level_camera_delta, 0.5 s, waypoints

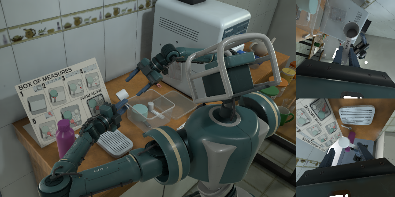R -18 661 980, -68 72 -17, 62 43 -65, 71. L -50 705 909, 58 -8 81, -22 -97 6, 19. Base. Camera 956, 4 59 80, 100 -6 0

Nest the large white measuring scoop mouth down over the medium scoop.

R461532489504501503500 L500500500500500500491 B500500500
